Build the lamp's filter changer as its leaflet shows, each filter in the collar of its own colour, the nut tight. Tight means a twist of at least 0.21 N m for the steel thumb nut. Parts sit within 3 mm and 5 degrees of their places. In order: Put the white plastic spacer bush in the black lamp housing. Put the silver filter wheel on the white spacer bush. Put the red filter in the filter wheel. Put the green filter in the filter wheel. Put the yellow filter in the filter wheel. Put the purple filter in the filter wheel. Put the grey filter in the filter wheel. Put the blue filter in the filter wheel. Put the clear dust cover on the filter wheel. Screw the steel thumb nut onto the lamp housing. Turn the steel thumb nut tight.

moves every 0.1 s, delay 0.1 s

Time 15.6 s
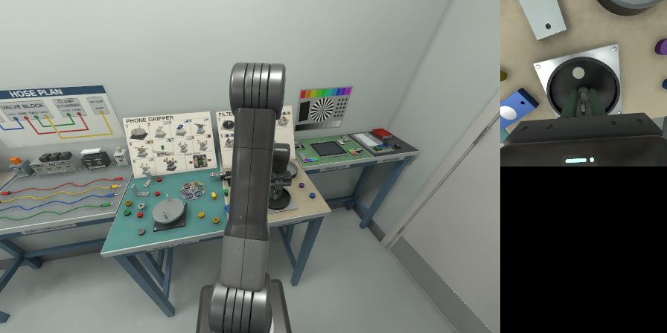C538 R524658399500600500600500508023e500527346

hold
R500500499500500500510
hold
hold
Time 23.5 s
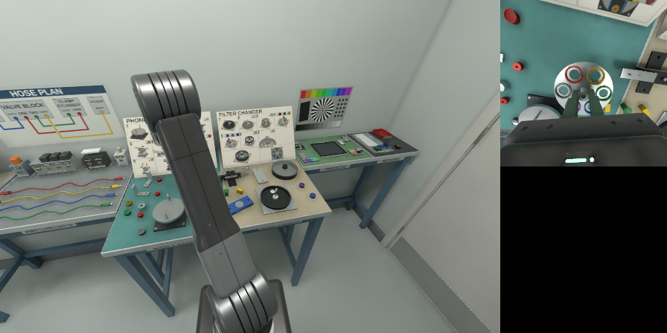C538 R435637412500600500590500544018e461527339

R552490493500510500500
R554496492500510500500
R554499492500510500500
R553499492500509500500
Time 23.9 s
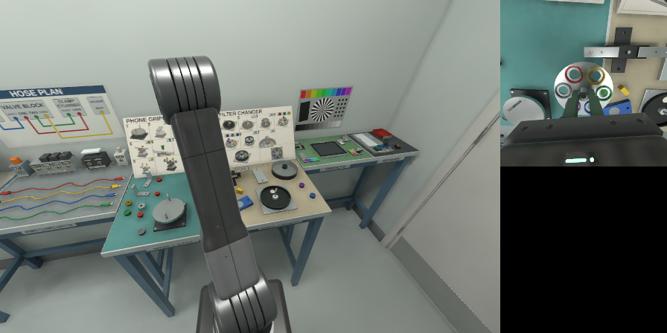C538 R457635409499600500595500530018e471522335

R553499491500509500500
R554499491500510499500
R554499492500510499500
R553499492500510499500
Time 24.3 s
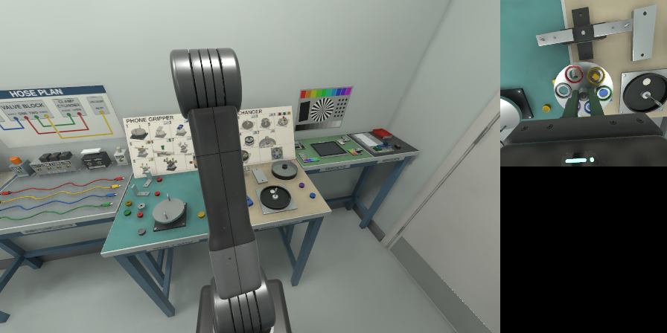C538 R480635405500600500599500516018e481520332

R553499492500510500500
R553499492500510500500
R554499492500510499500
R553499492500510499500
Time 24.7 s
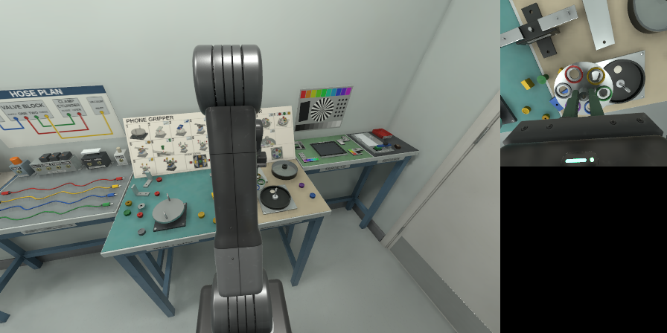C538 R504635402499600500600501501018e490519331

R549500492500509499500
R545502493500509499500
R533505495500508500500
R520506497500506500500
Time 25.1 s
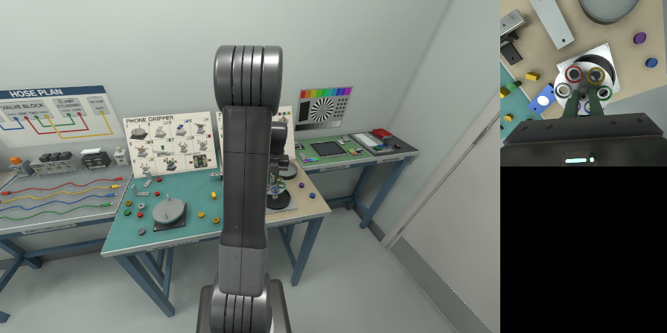C538 R522637399499600500599501487018e497519332

R509504498
hold
hold
hold
hold
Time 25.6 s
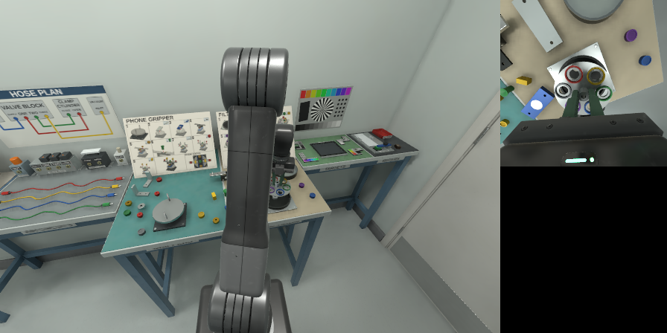C538 R525638399500600500599500485018e498520333

hold
R498499499
hold
hold
hold
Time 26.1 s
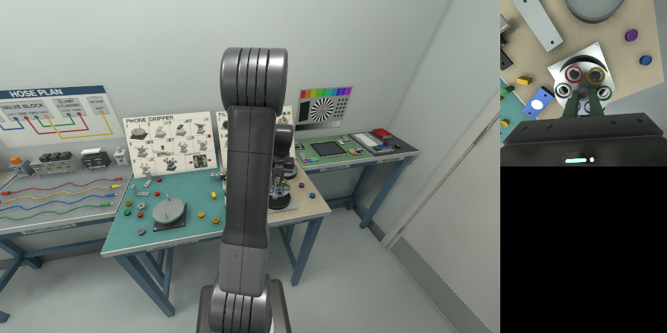C538 R524638399500600500599500485018e498520333

R499502499
R499505499
R500507500
R500507500
R500509499
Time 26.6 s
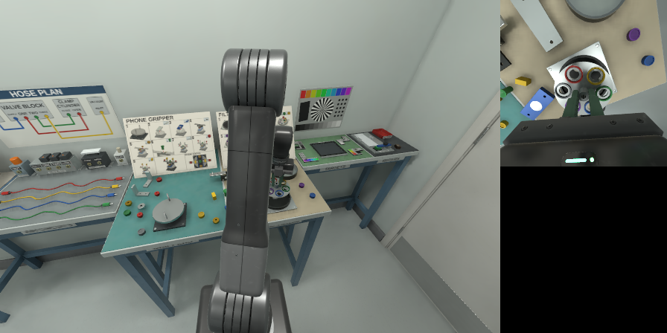C538 R524641399500600500599500485018e498521335

R499513499
R499517499
R499519499
R500518499
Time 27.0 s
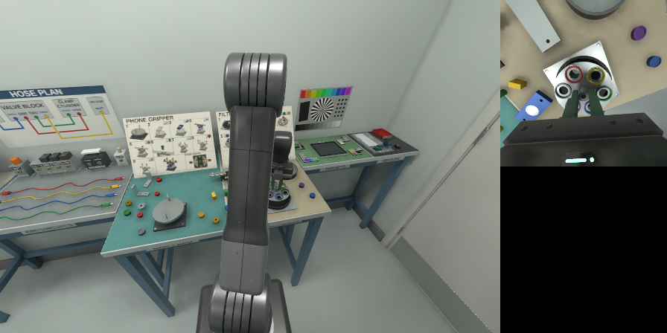C538 R524647399500600500599500485018e499523340

R500514500
R499509499
R499506499
hold
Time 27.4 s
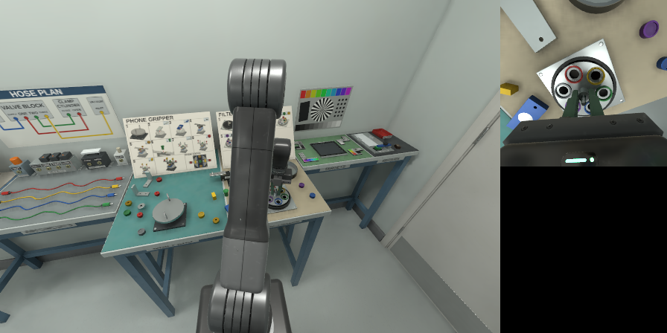C538 R524653399500600500599500485018e499525343

hold
R500500499500500500515
hold
hold
hold
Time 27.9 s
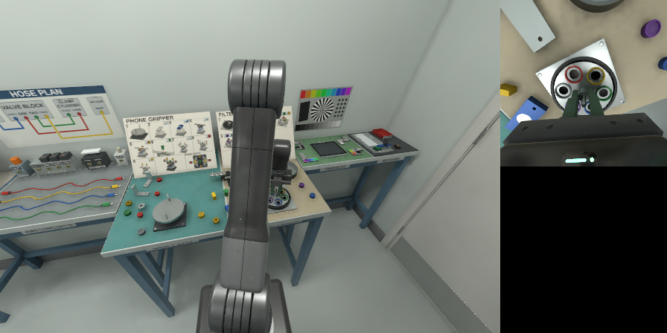C538 R524653399500600500599500485032e500525343

hold
hold
R499482499
R498465500500499500500
R489457501501497500500
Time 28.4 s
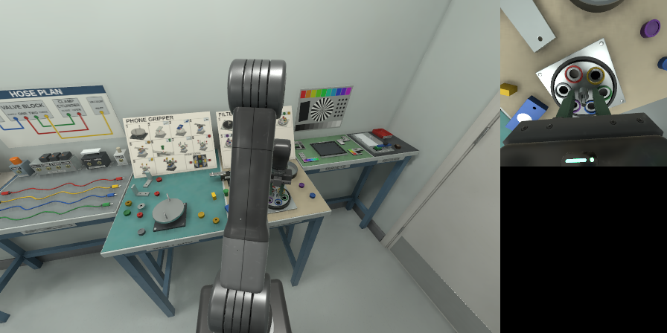C538 R524649399500600500599500485033e499522338

R477461504500496500500
R462474508500497500500
R451488511500497500500
R446497511500496500500
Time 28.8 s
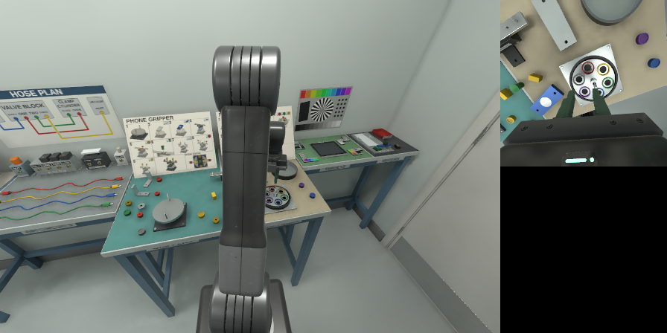C538 R512635402500600500600500490033e492519332

R445499510500496500500
R446499510500497500500
R446499511500497501500
R446500511500497501500
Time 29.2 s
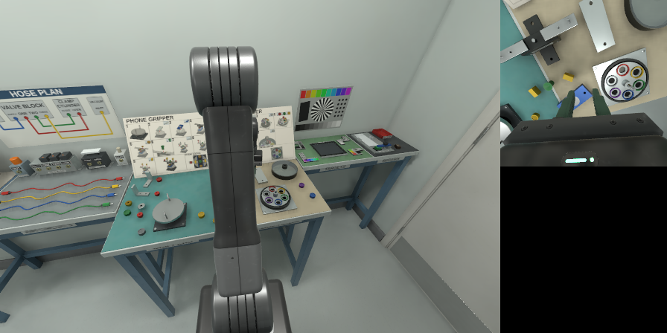C538 R486635408500600500600500496033e483520334

R446500512500497501500
R446500511500496501500
R446500511500496500500
R446499510500497500500
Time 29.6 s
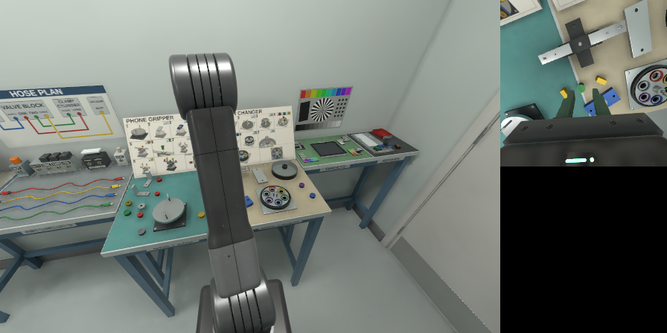C538 R465635412500600500600500501033e473524338

R446499511501497501500
R447499511501496501500
R447499511500496501500
R447500511500497501500
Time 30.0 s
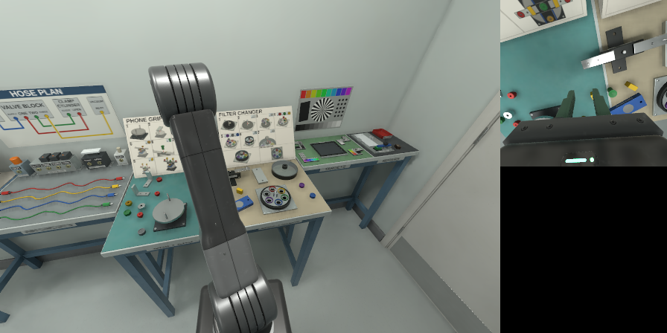C538 R439634418500600500600500507033e462529342

R447500511500497501500
R447499510500496500500
R446499511500496500500
R446499511501497501500
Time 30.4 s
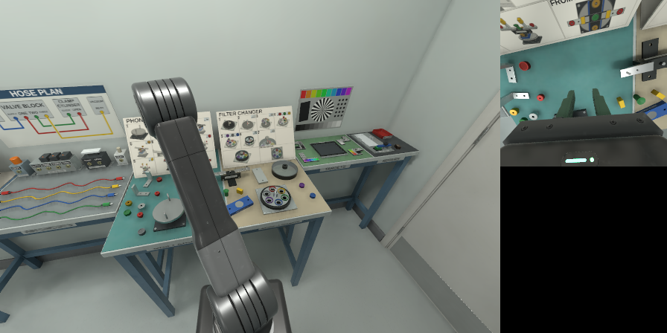C538 R418635422501600500599499511033e449537347

R447500511501497501500
R448501511500497501500
R449504511500497501500
R456514509500496500500
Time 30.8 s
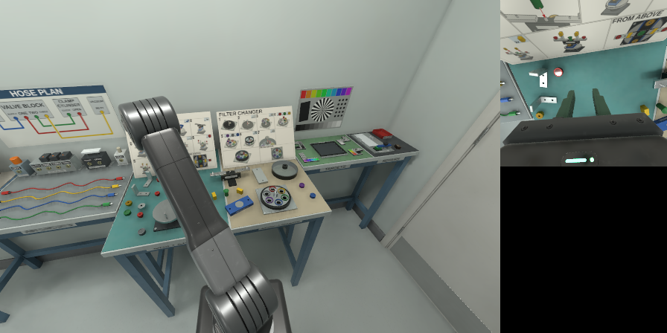C538 R395635428500600500599500516033e437550352

R465523506500496500500
R480525504
R492520501501498501500
R499510500
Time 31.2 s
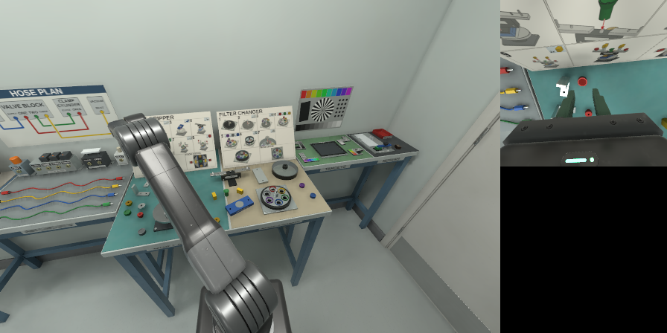C538 R382645431501600499598499520033e429561355

R501502499
hold
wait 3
R502499499
R503499499
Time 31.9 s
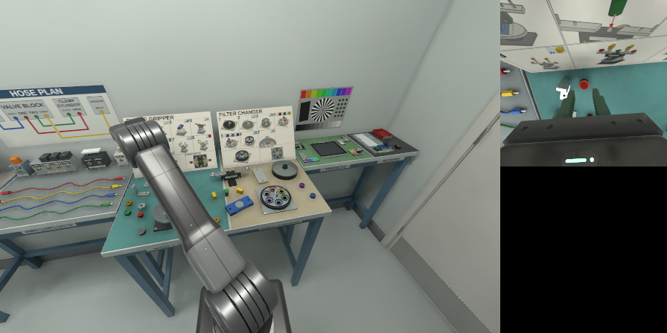C538 R382646431500600500598500521033e429561355

hold
hold
hold
R501508499
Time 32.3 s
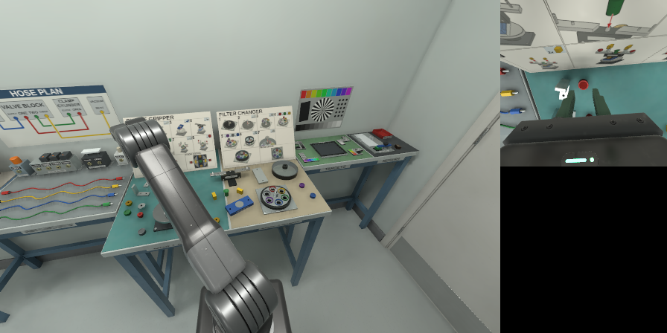C538 R382646431500600500598500521033e429561355

R501518499
R501525499
R501524499
R501517499
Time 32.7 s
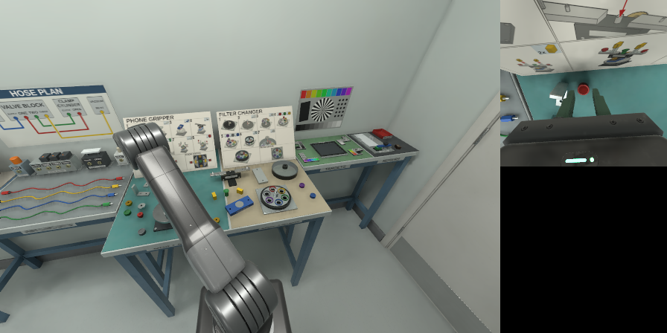C538 R382656431500600500598500521033e428565357

R501510499
hold
hold
hold
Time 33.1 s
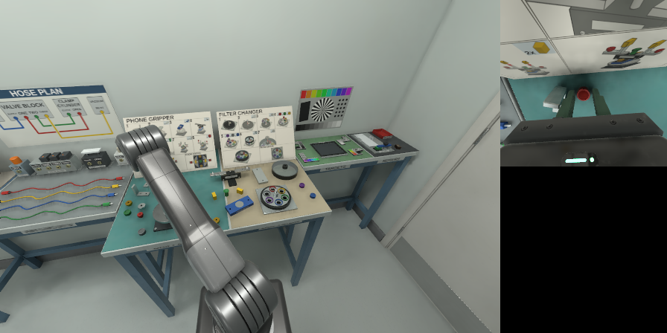C538 R382659431500600500598500521033e428566357

R501499499500500500467
hold
hold
hold
hold
